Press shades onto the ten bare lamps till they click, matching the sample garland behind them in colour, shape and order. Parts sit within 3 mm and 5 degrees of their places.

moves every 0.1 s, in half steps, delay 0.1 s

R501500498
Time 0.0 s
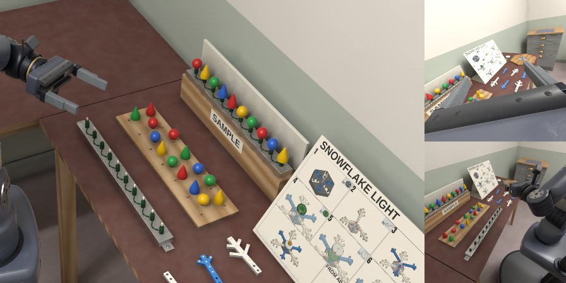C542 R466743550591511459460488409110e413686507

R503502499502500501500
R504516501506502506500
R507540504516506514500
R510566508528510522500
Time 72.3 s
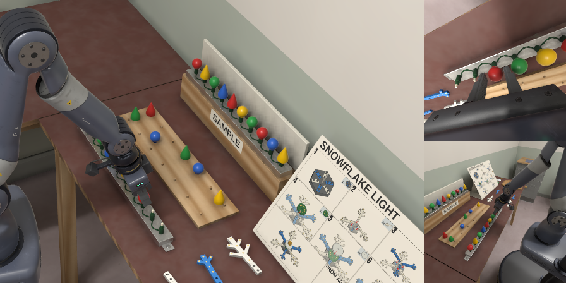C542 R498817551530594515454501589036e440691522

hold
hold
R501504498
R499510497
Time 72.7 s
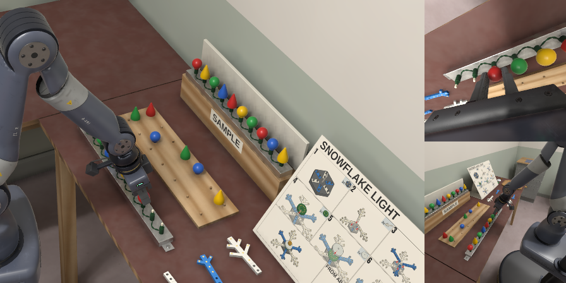C542 R498818551530594515454501589028e440691522

R499516497
R499522497
R499526497
R499528497
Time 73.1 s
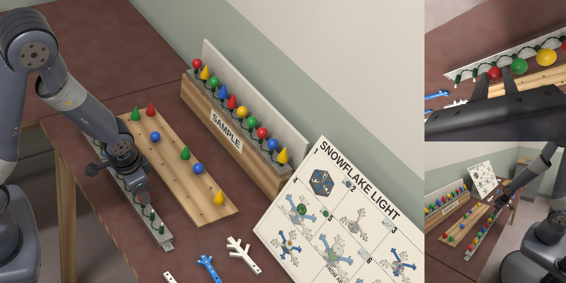C542 R498818551532594516454501589029e441691522

hold
R497526497
hold
hold
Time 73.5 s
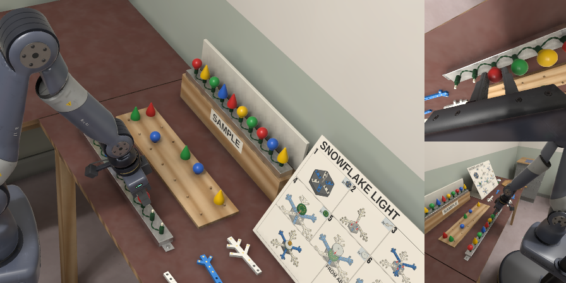C542 R498818551532593516454501589028e441692522

hold
R499514497
R499508497
R499504497
R501500498
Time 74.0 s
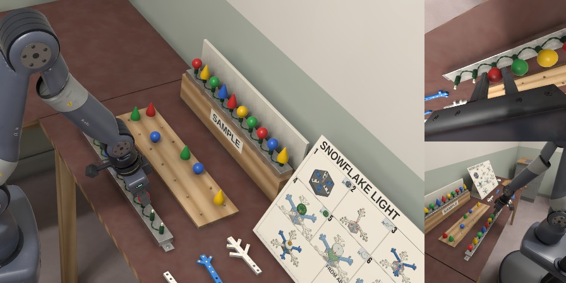C542 R498818551531594515454501589028e441692522

hold
hold
R501500498500500500510
R501500498500500500508
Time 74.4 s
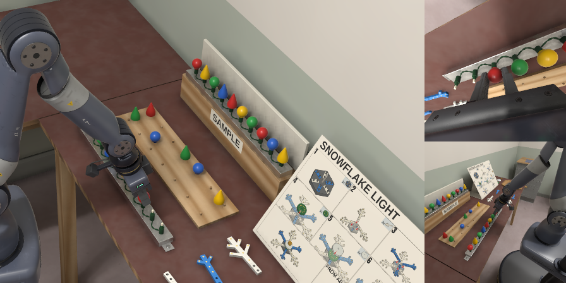C542 R498818551530594515454500589028e441692522

hold
hold
R500494500
R504474506
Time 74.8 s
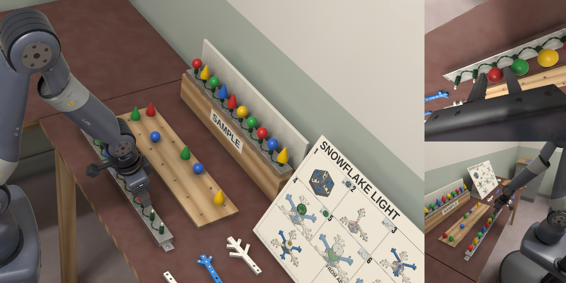C542 R498818551530594515454500589036e441692522

R512454515
R532452536500498500500
R556462559500494500500
R569478571500492500500
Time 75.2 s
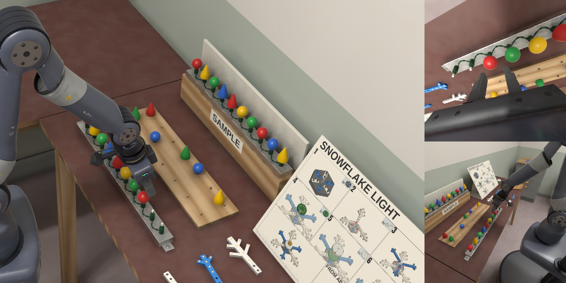C542 R503809557530594515453501588036e439691522

R572490575500492500500
R572500576500492500500
R570508576500492500500
R565512570502492501500
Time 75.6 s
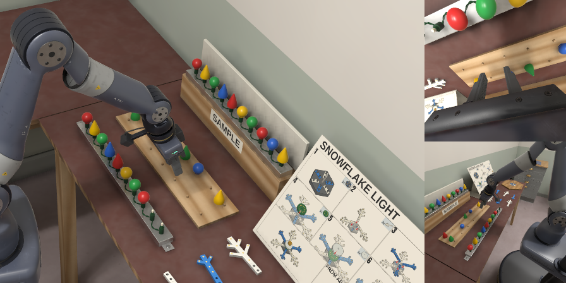C542 R519808573528595516448501585036e450698532

R561514564502494501500
R547516547
R530516531500498500500
R512508515
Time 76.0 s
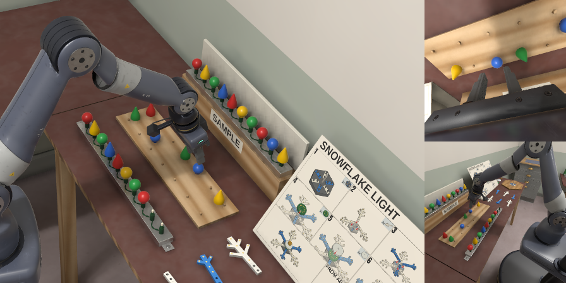C542 R530811586527595517445500584036e460705539

R503502503
hold
hold
hold
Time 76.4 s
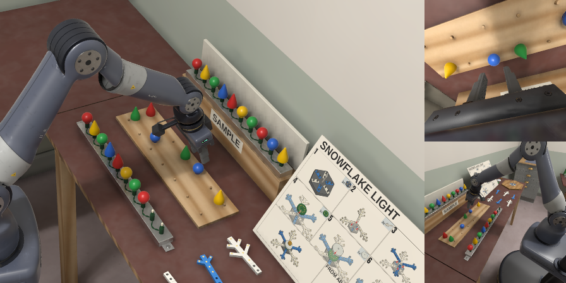C542 R532812587527595517445500583036e460706539

hold
R497498497
R497496497
hold
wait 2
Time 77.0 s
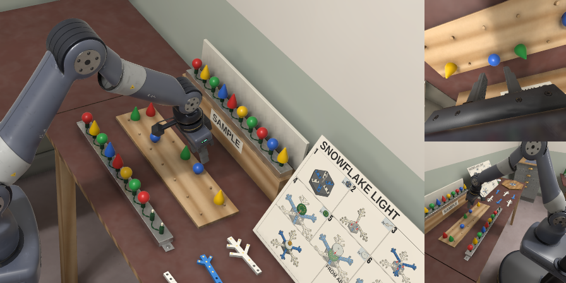C542 R531812587527595518445500583036e460706539

R498518499501498498500
R498536499
R498544499
R500538500
R498530499
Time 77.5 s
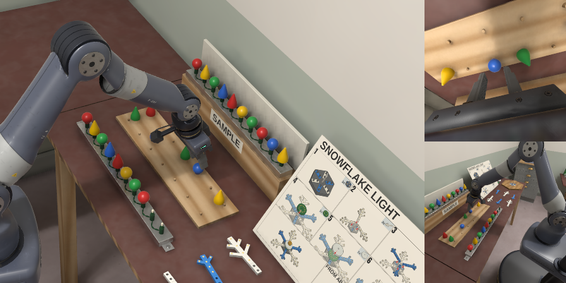C542 R531819587527594518444501583036e463709541

R499520497
R499508497
hold
hold
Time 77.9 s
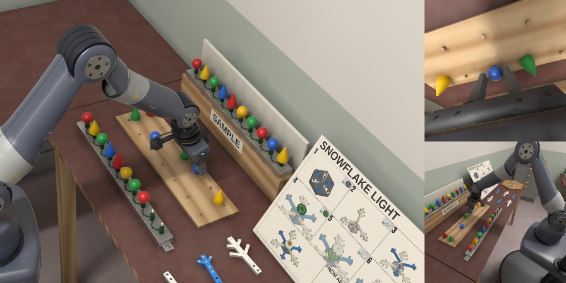C542 R531823587528594518444501583036e464710542

R498500499500500500464
hold
R501498498
hold
R499498497
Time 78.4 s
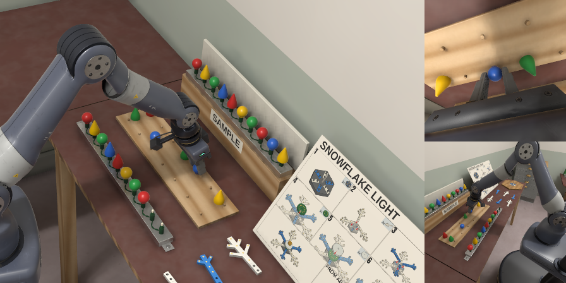C542 R531823587527594518444501583028e464710542

hold
R494488492
R488470479
R475460456500504500500
R458460429500510500500
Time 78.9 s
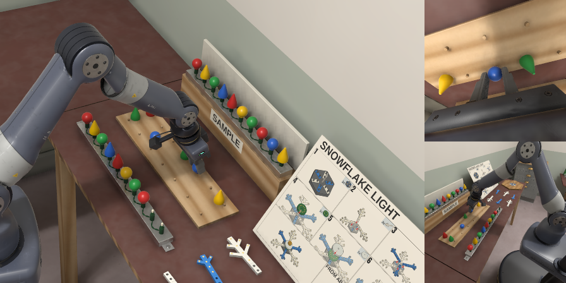C542 R530819585528594518444501583028e460706538

R447468411500514500500
R443472405500516500500
R445476406499516502500
R443478405499516502500
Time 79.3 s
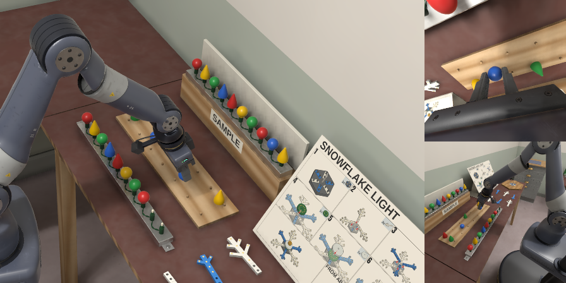C542 R519813566529594515453500588028e449696527

R446482408500516500500
R450484416500514500500
R459490427499510502500
R468498445499508502500
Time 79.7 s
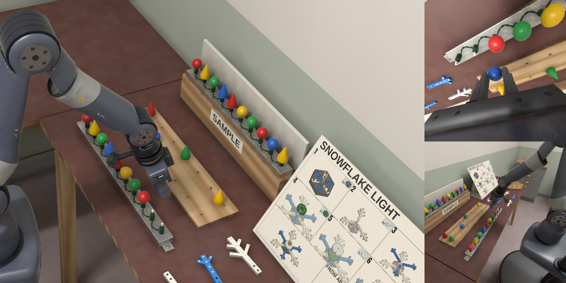C542 R509810549531594513462500592028e440691519

R481502468
R492500487
hold
hold
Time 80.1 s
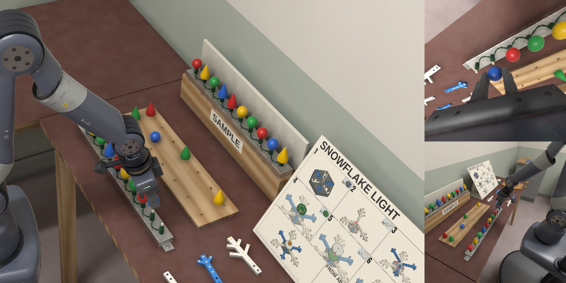C542 R504809541530595512465500594028e436689516

R500500500
hold
R500500500
R502502501
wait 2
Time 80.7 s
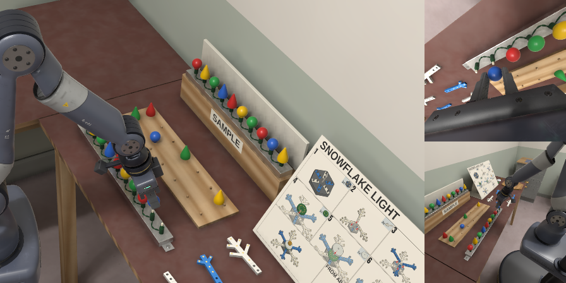C542 R504810541530595512465500594028e436690516

hold
R499508497
R497516497498502499500
R497522497
R498522499
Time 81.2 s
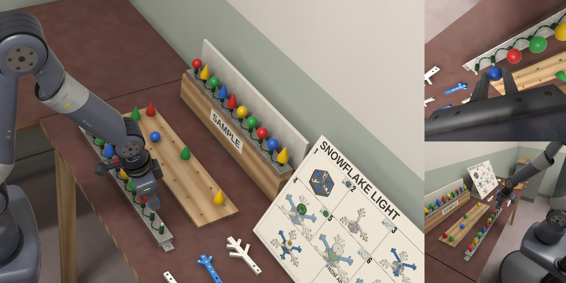C542 R504812541531595511466501594028e439690517

R499522497
R499522497
R498522499
R498522499
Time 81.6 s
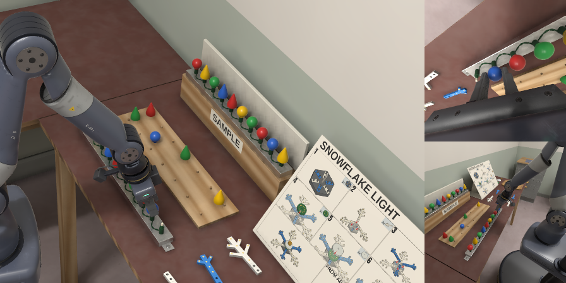C542 R504817541531595511466501594028e442692518

R494526498
R494530498
hold
hold
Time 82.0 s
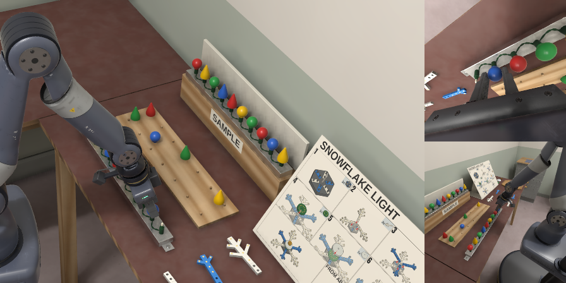C542 R504818541533594511466501594029e443692519

hold
R496514499
R496504499
R496498499
